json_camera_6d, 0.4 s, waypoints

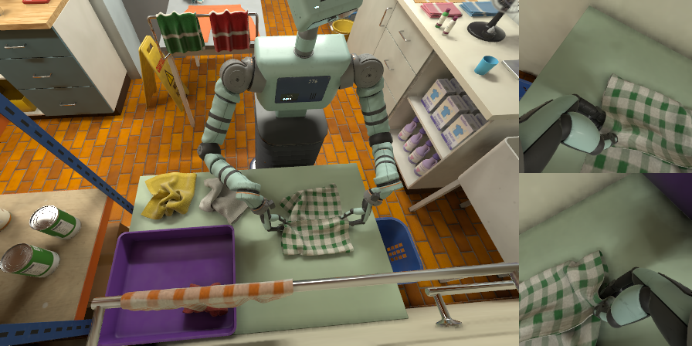R 93 186 866, 88 17 45, -30 93 24, 0, tips 13 35 103, 18 49 106, 4 46 104. L 311 171 877, -89 27 38, -38 -89 -27, 1, tips 13 -34 103, 19 -48 105, 3 -47 105. Base. Camera 1716, 1 -50 -86
{"right": {"position": [0.093, 0.186, 0.866], "rotation": [0.378, 0.341, -0.861, -0.298, 0.925, 0.235], "gripper": 0.000, "thumb": [0.013, 0.035, 0.103], "index": [0.018, 0.049, 0.106], "middle": [0.004, 0.046, 0.104]}, "left": {"position": [0.311, 0.171, 0.877], "rotation": [-0.261, 0.379, -0.888, -0.379, -0.886, -0.267], "gripper": 0.001, "thumb": [0.013, -0.034, 0.103], "index": [0.019, -0.048, 0.105], "middle": [0.003, -0.047, 0.105]}, "base": [0.000, 0.000, 0.000]}

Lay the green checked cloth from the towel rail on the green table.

{"right": {"position": [0.091, 0.185, 0.863], "rotation": [0.379, 0.341, -0.860, -0.298, 0.925, 0.235], "gripper": 0.019, "thumb": [0.013, 0.024, 0.104], "index": [0.018, 0.054, 0.105], "middle": [0.004, 0.055, 0.105]}, "left": {"position": [0.313, 0.169, 0.875], "rotation": [-0.262, 0.378, -0.888, -0.379, -0.886, -0.266], "gripper": 0.017, "thumb": [0.013, -0.026, 0.105], "index": [0.018, -0.053, 0.105], "middle": [0.003, -0.053, 0.106]}, "base": [0.000, 0.000, 0.000]}
